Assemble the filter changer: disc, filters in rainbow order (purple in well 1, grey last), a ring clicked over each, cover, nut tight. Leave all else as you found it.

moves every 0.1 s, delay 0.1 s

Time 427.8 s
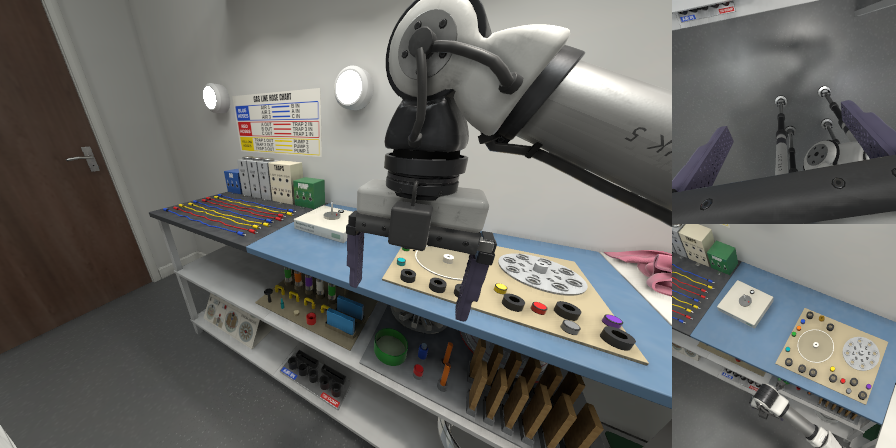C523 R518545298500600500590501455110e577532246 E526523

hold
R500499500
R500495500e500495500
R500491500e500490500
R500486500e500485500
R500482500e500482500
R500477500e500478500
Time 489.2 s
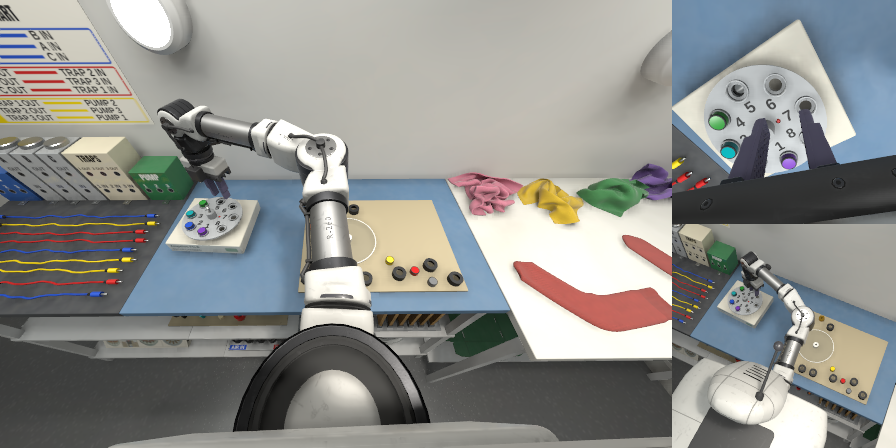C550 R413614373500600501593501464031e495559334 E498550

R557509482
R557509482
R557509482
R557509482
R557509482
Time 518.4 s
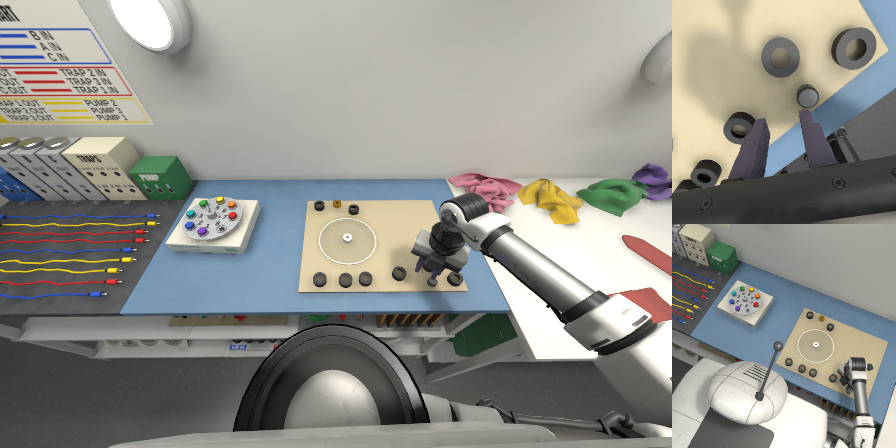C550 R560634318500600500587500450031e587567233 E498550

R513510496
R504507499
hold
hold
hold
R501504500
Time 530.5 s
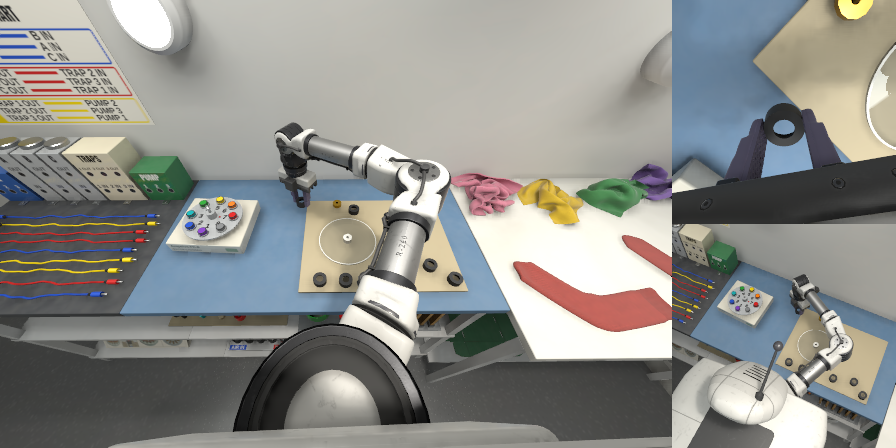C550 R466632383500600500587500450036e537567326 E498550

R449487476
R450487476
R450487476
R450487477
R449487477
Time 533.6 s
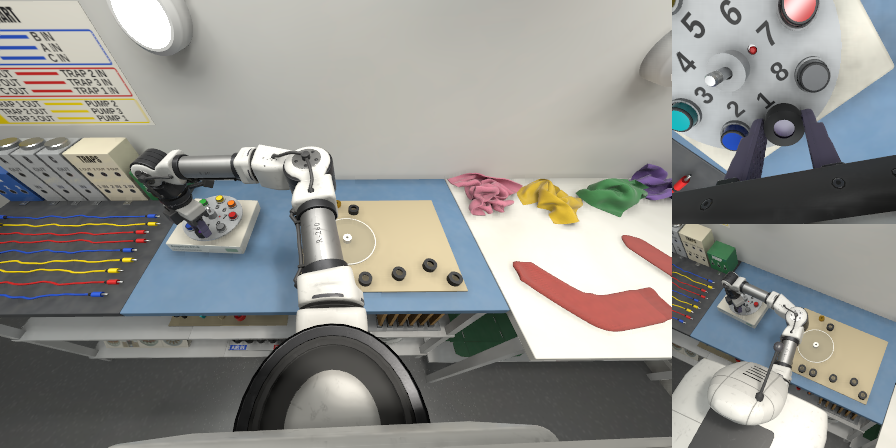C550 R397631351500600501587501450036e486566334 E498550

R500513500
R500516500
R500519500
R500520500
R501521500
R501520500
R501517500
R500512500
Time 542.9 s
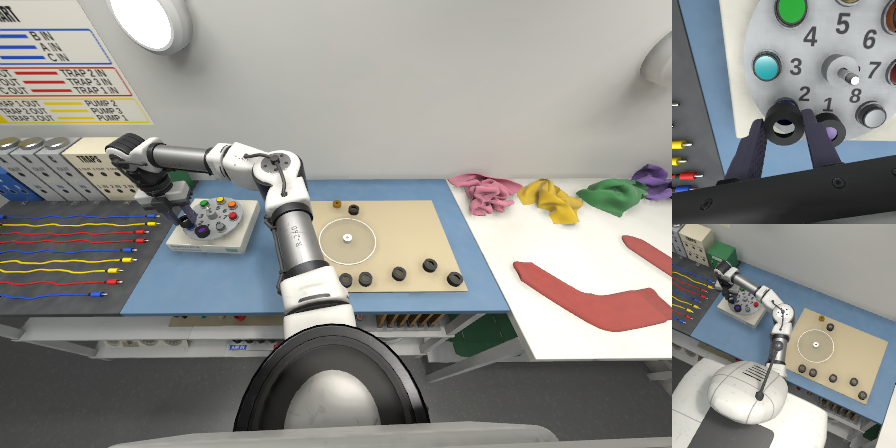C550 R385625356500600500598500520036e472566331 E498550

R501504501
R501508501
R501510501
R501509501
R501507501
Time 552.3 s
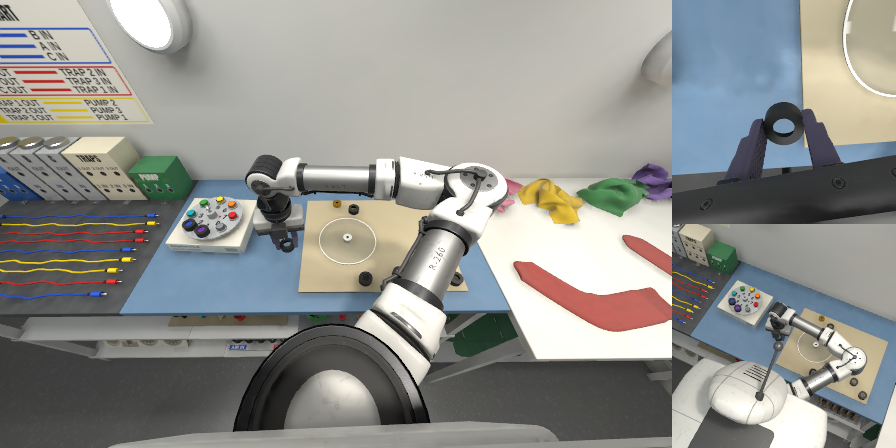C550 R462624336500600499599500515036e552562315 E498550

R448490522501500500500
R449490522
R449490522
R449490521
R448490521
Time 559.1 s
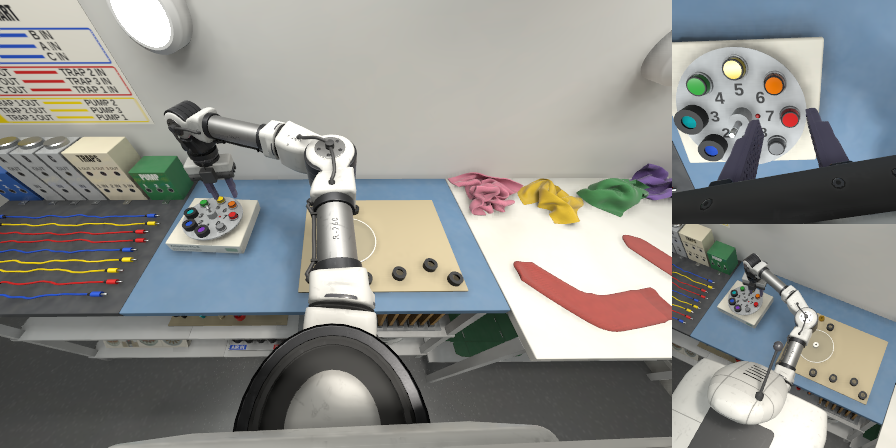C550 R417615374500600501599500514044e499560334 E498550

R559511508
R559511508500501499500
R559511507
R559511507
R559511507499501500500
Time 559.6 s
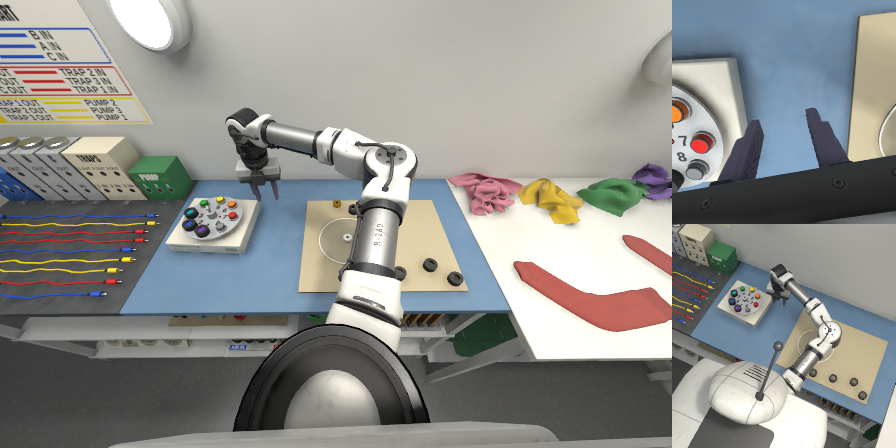C550 R447621377500600501599500513044e524562330 E498550

R559511508
R558511508
R558511507e537509480
R559511507500501500500
R559511508
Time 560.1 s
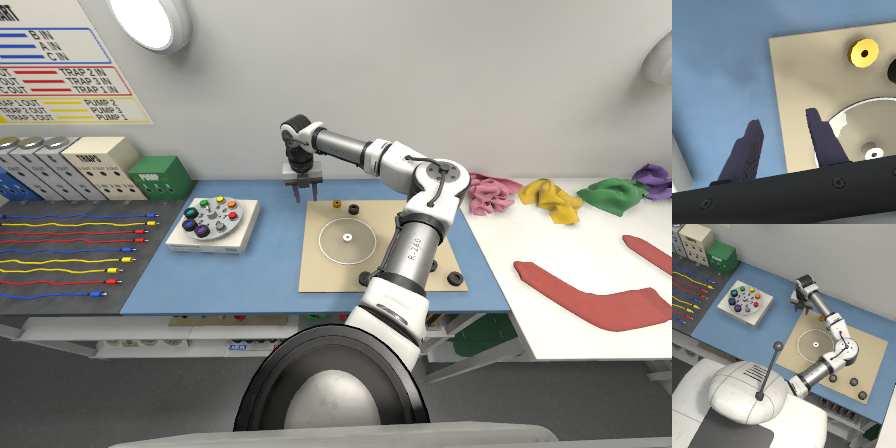C550 R477626381500600500599500512044e545565321 E498550

R559512508
R558512508500501499500
R551514506
R542515505
R527515503
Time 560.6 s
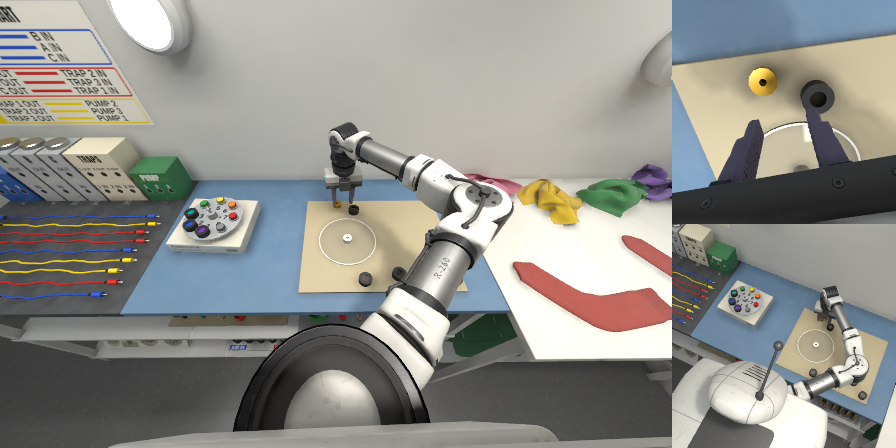C550 R506633385500600500599500511044e558569311 E498550

R515513502
hold
hold
R500500500
hold
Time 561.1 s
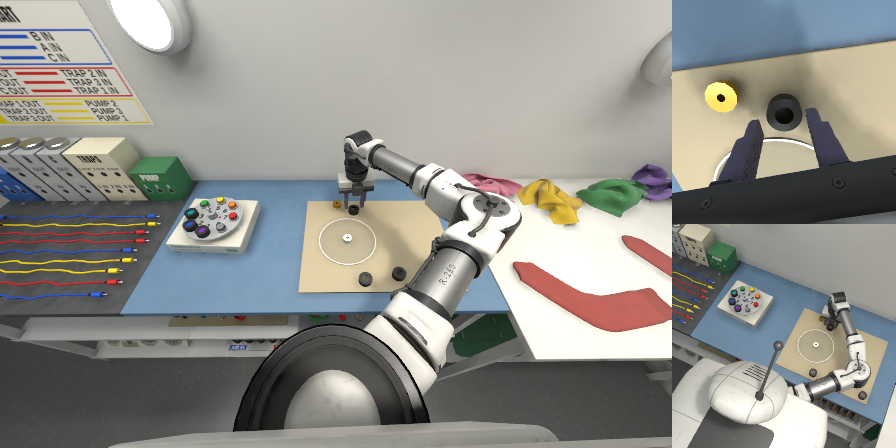C550 R513638386500600500599500511044e561572309 E498550

hold
R500504501
R500508501
R500512501
R500512500
R500510500
R500506500
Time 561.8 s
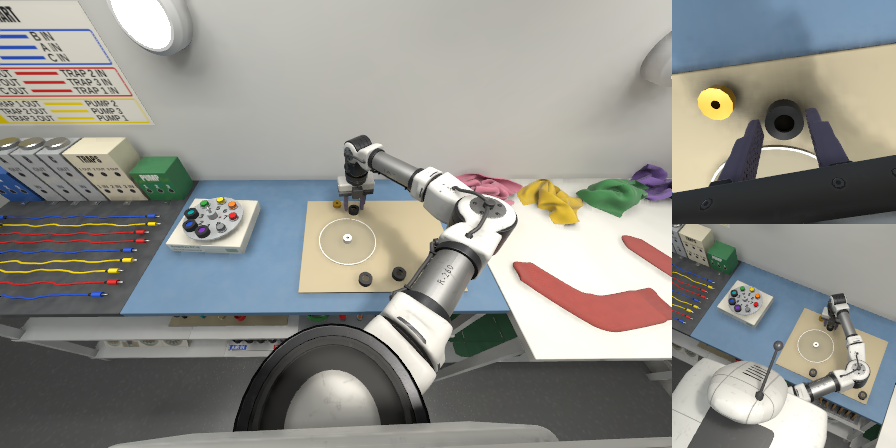C550 R513642386500600500599500510044e560574309 E498550

R500503500
hold
R500500500500500500479
hold
hold
hold
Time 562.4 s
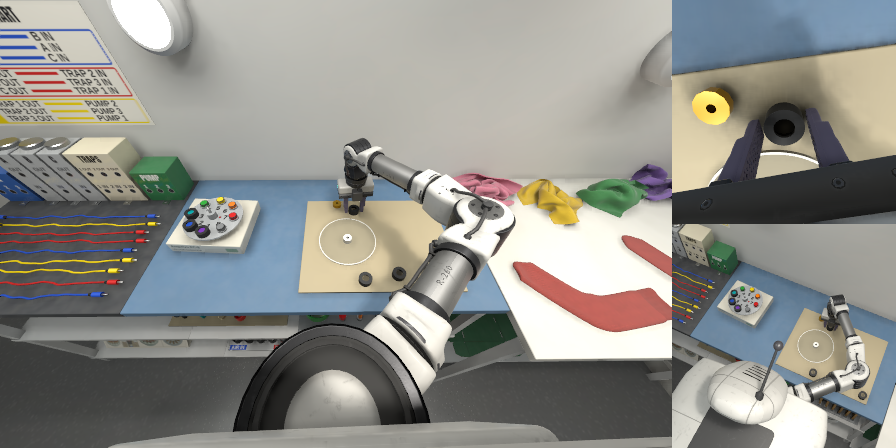C550 R514644386500600500599500510044e560575309 E498550

hold
hold
R500499500
R498492500
R494483500
R480474499
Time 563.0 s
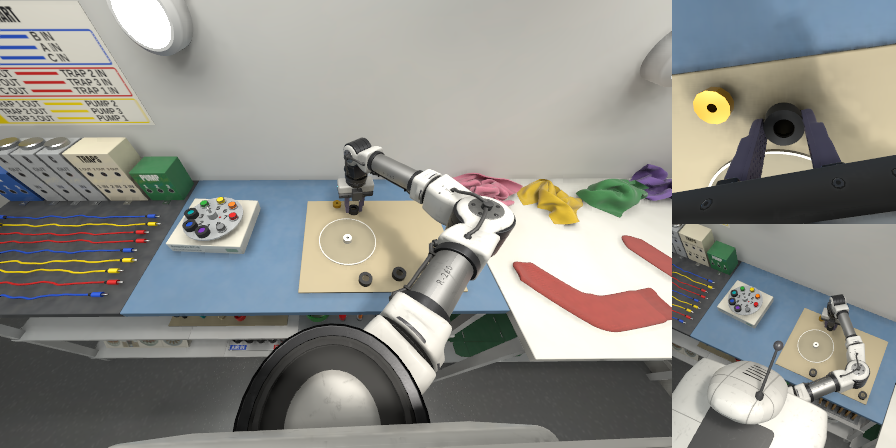C550 R513643386500600500599500510036e560574309 E498550

R465471499
R451476498
R445484498
R441491497
R440493498
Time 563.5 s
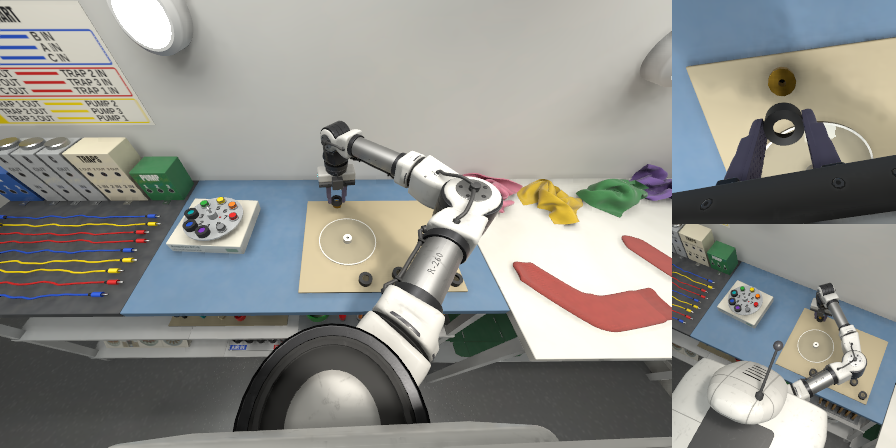C550 R495631385501600500599499511036e553568316 E498550

R440493498
R441492497
R441492497
R441493497
R441493497
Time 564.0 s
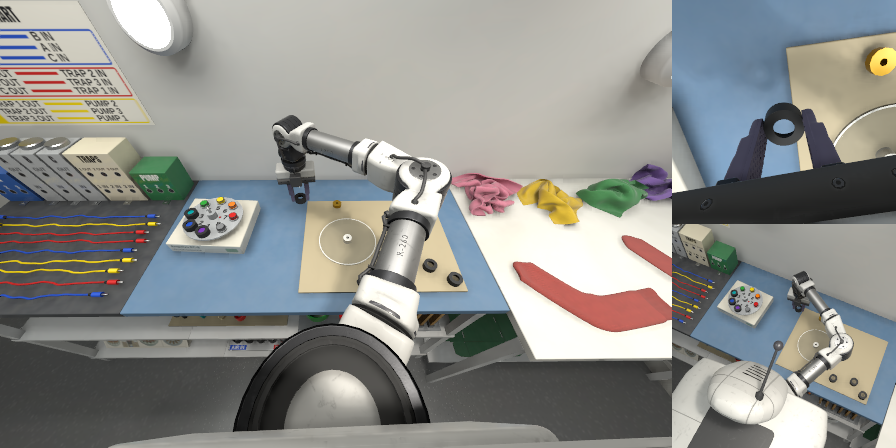C550 R465627384501600500599500510036e535566327 E498550

R441493498
R441493498
R440493498
R441493497
R441493497
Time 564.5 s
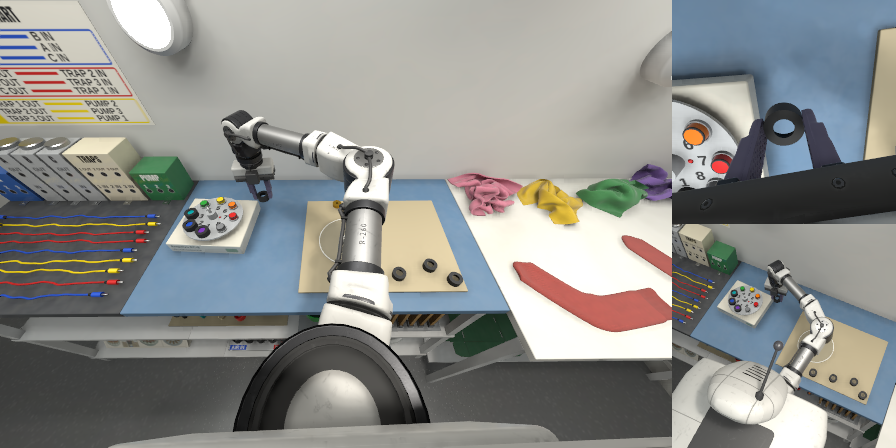C550 R435624383500600499599500510036e510565334 E498550

R441493498
R440493498
R440494498
R442496497
R449503497
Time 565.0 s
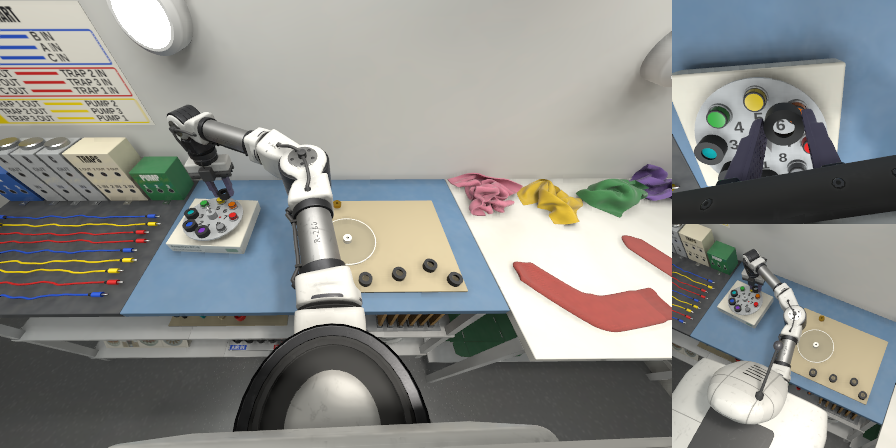C550 R405620381500600499599500510036e481564333 E498550

R459511498
R475515500
R489514501
R498509501
R500503500501500500500
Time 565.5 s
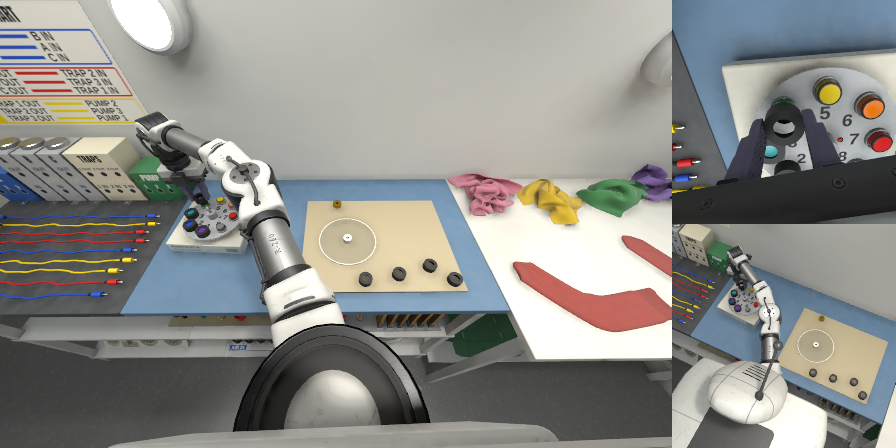C550 R387625381500600499599500510036e459568326 E498550

hold
hold
hold
R501504500
R501507500
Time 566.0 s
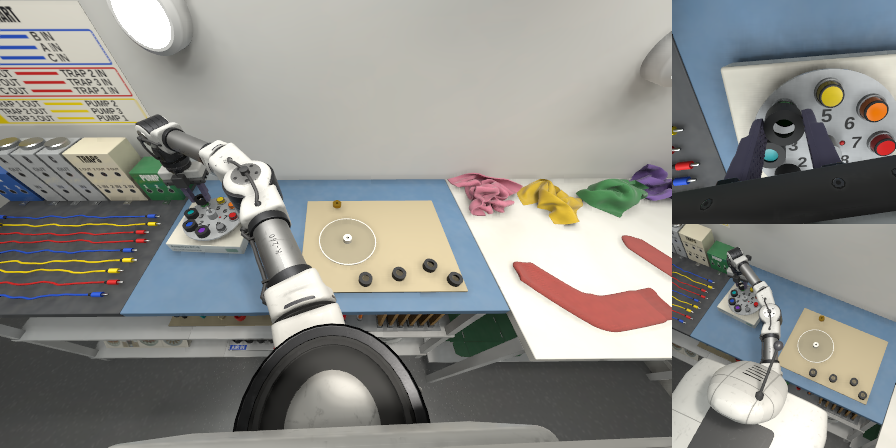C550 R387626381500600500599500510036e460568327 E498550

R501509501
R501508501
R500508500
R500507500
R500507500
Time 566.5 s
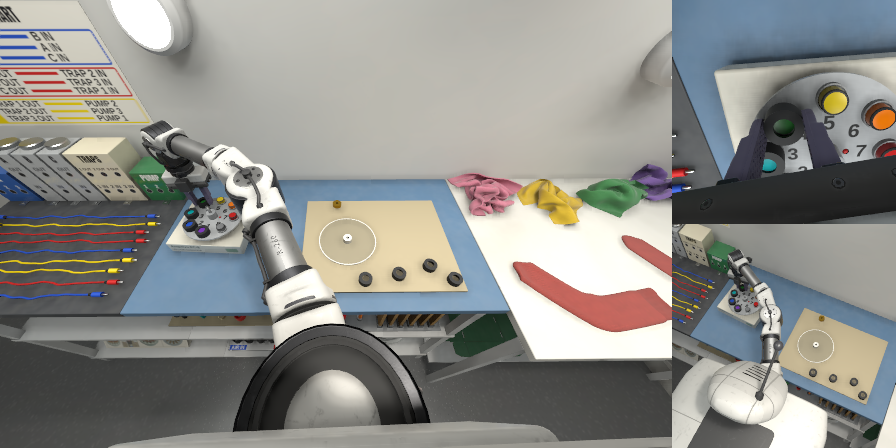C550 R387630381500600500599500510036e460570327 E498550

R500507500
R500510500
R500512500
R500515500
R500517500
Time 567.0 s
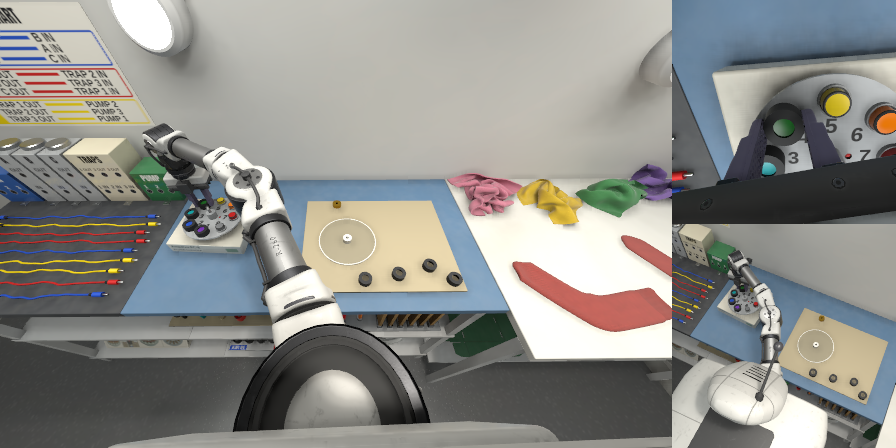C550 R387631381501600500599499510036e460571327 E498550

R500520500
R500521500
R500522500
R500521500
R500518500
R500513500
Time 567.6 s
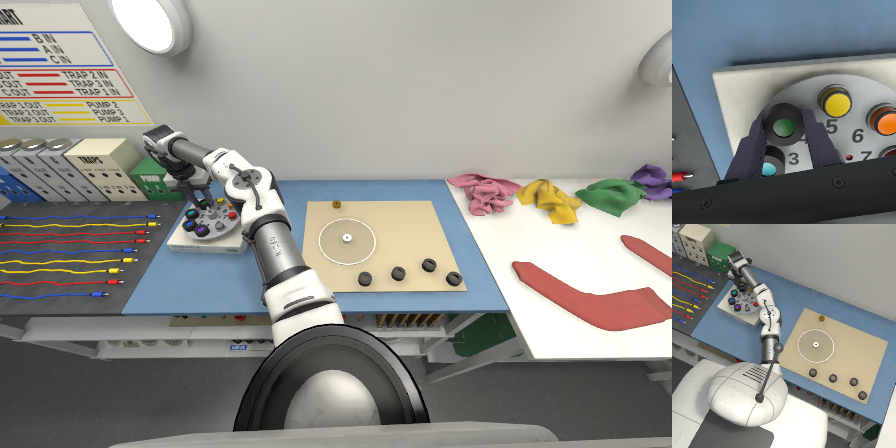C550 R387631382500600501599500510036e459572328 E498550

R500508500
R500503500
R500500500
R500497500
hold
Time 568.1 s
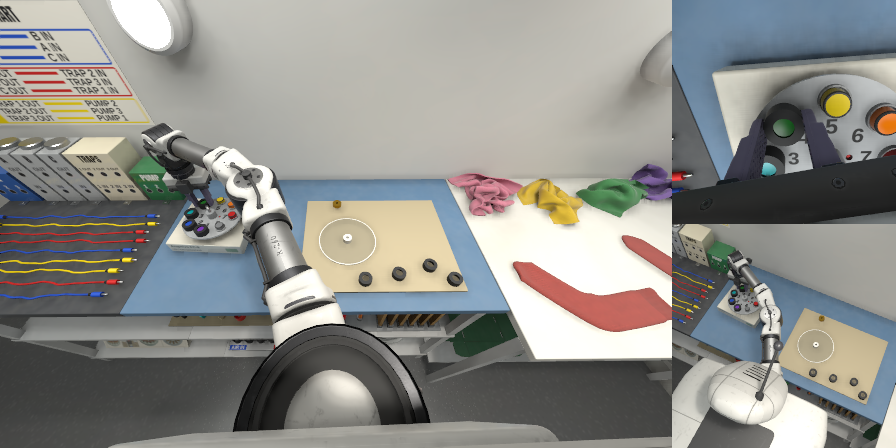C550 R387631381501600501599499510036e460571327 E498550

hold
hold
R501498500
hold
hold
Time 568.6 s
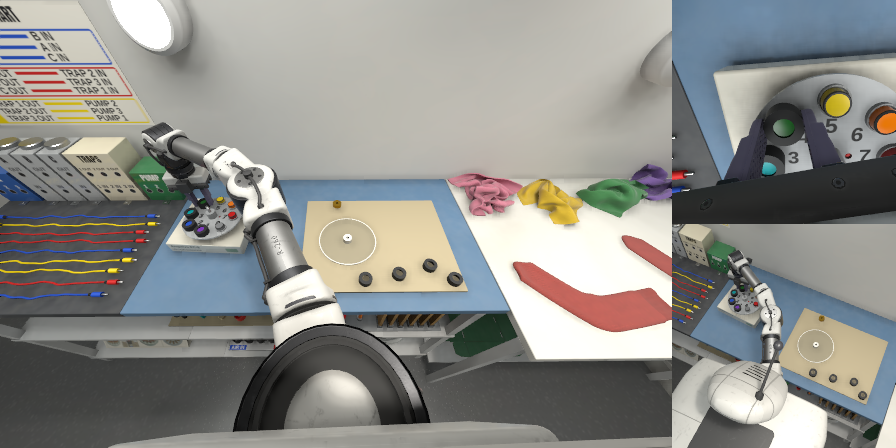C550 R387631381500600501599500510036e461571327 E498550

hold
R500501499
R500502499499500500510
R500502499499500500508
hold
hold
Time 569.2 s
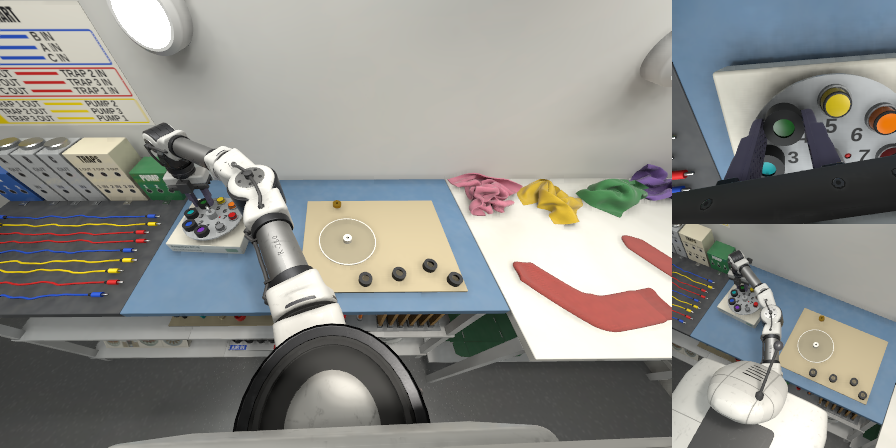C550 R387631381500600500599500510036e461571327 E498550

hold
hold
R500499500
R500492500
R501481500
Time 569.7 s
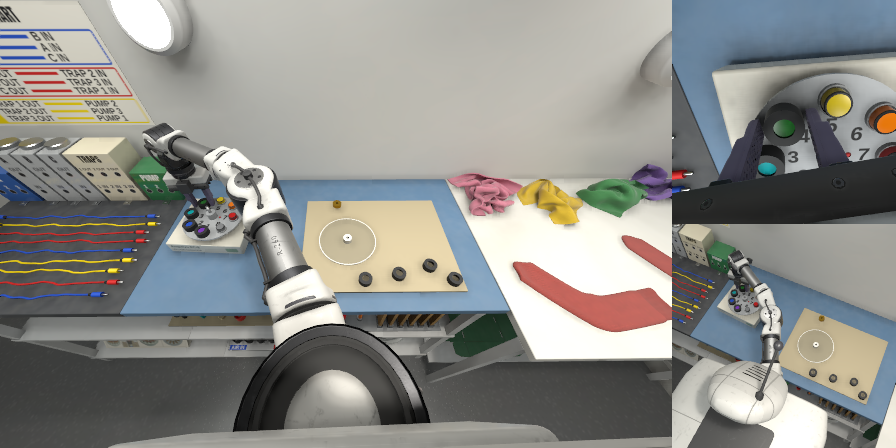C550 R387631381500600500599500510044e460571327 E498550

R507466497
R515457494
R529463487
R543478480
R552495476
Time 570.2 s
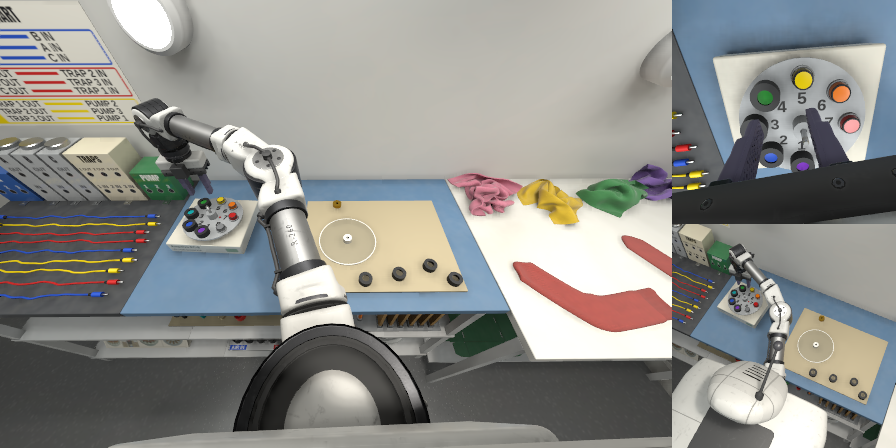C550 R395614377500600500599500510044e470562330 E498550

R554504474
R554509474e566504504
R554510474
R555511474
R555510474
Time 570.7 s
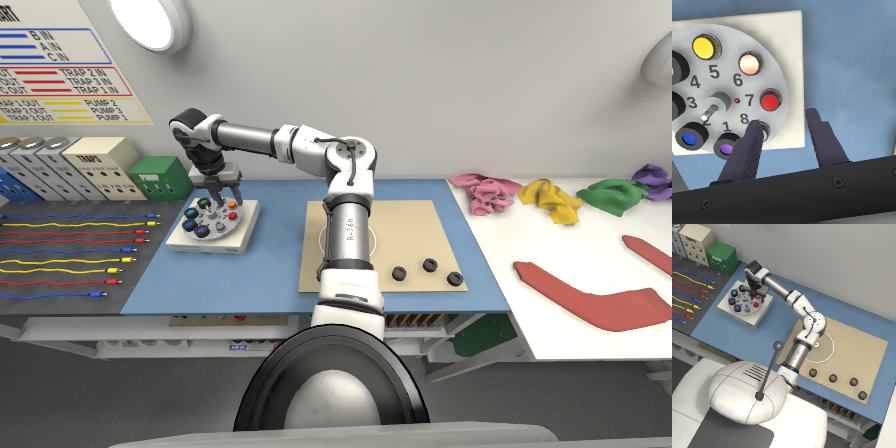C550 R422616364500600501599500510044e505561334 E498550

R554510474
R554510474
R554511474
R554510474
R554510474
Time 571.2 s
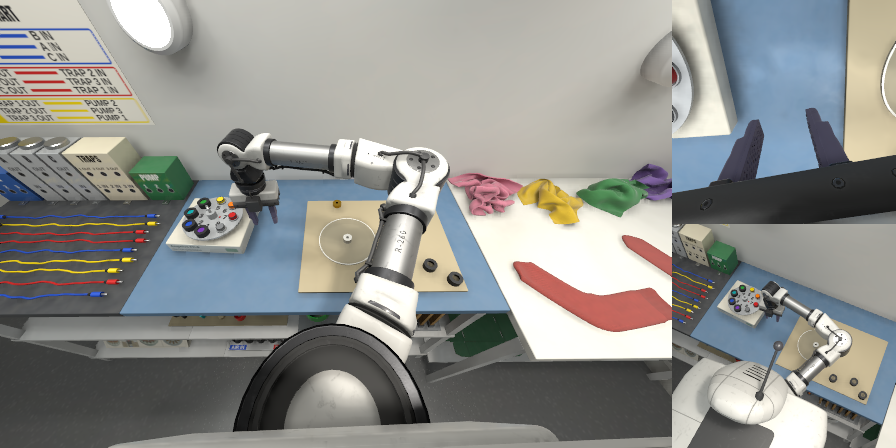C550 R450621351500600501599500510044e534562326 E498550

R554510474
R554511474
R554510475
R554510475
R553509475
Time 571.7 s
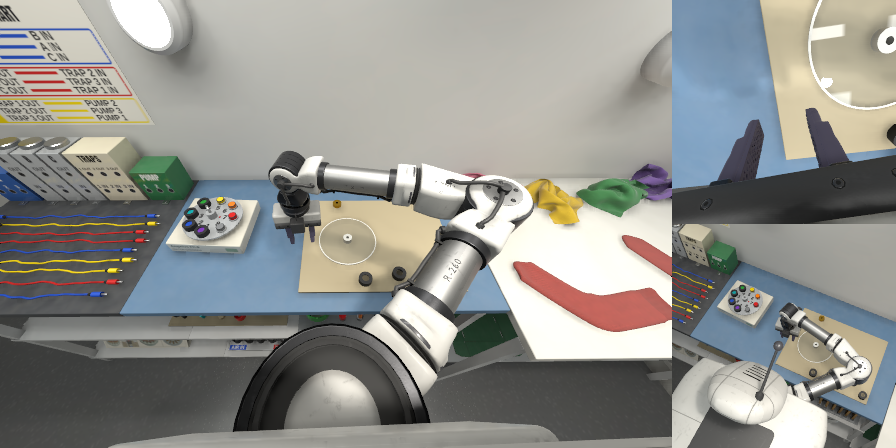C550 R477626339500600501599500510044e560563309 E498550

R553509474
R553509475
R553510475e533508439
R552511475499500500500e528510437
R547513477
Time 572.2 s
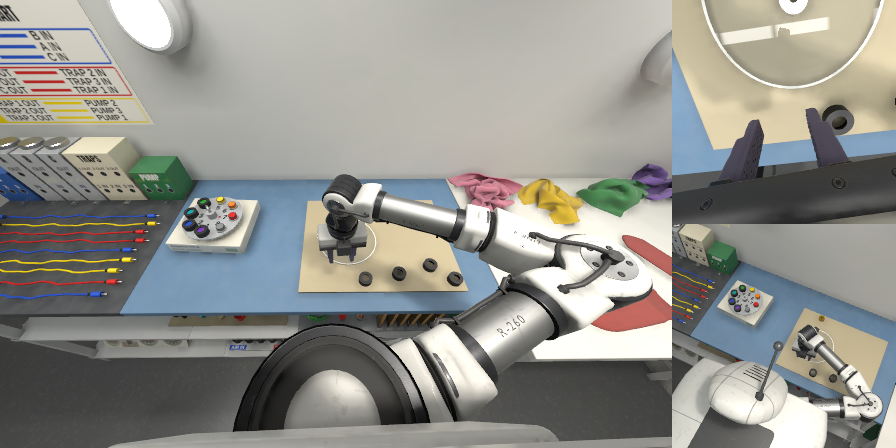C550 R504630326500600501599500510044e579566281 E498550

R539514482
R525514488
R513513494
R504508498
hold
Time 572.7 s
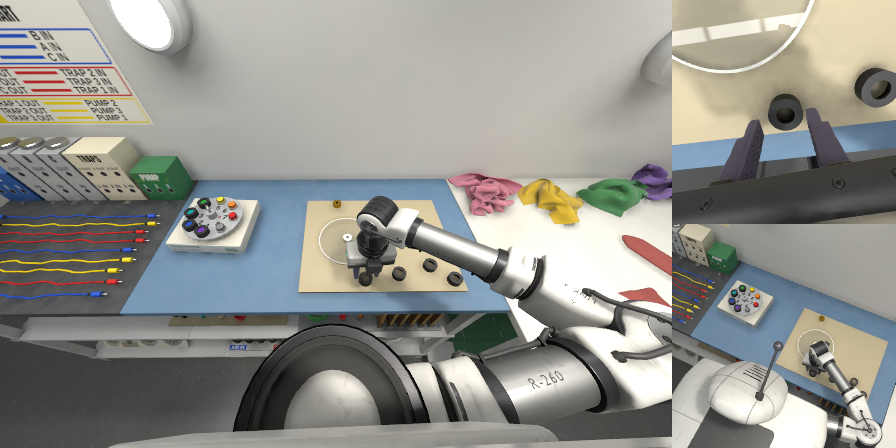C550 R518637319500600500599500510044e586570260 E498550

hold
R500504500
R500508500
R500511500
R501512500
R500510500
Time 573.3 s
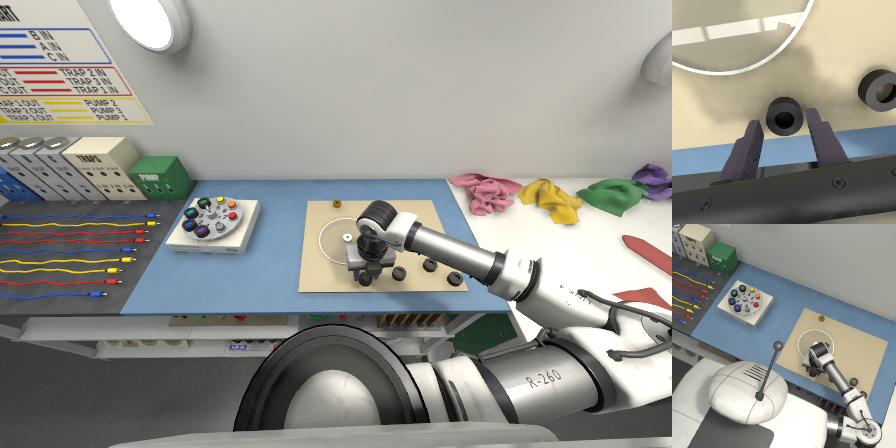C550 R518640319500600500599500510044e586571260 E498550

R500507500
hold
R500501500
hold
R500501500500500500479
hold
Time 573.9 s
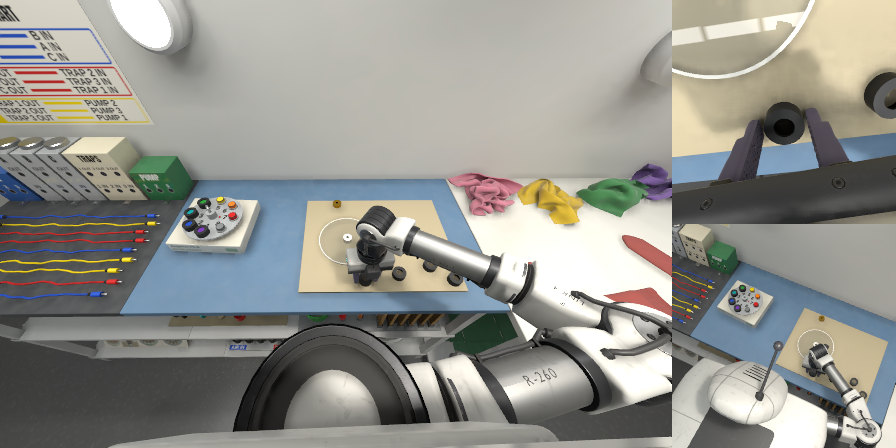C550 R518643319500600500599500510044e586573260 E498550

R500500500
hold
hold
hold
R499496501
R497489502
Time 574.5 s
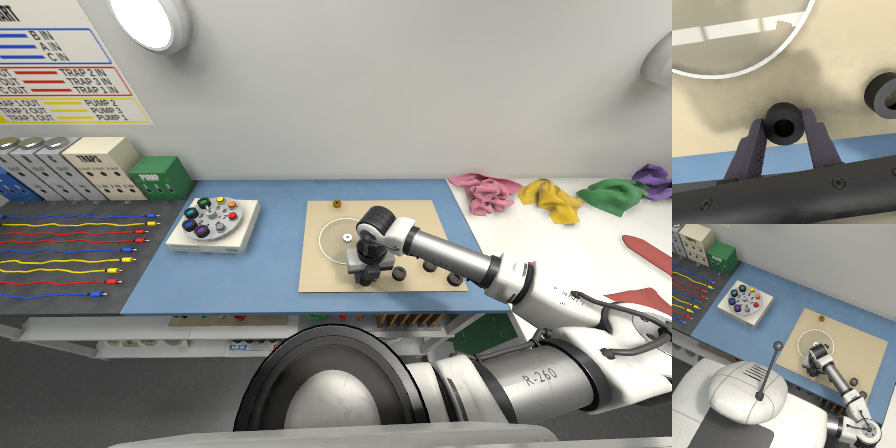C550 R518643319500600500599500510037e586573260 E498550

R487482507500501500500
R473478515500503500500
R460480523500505500500
R453485527500506500500
R450490528500506500500e473499562
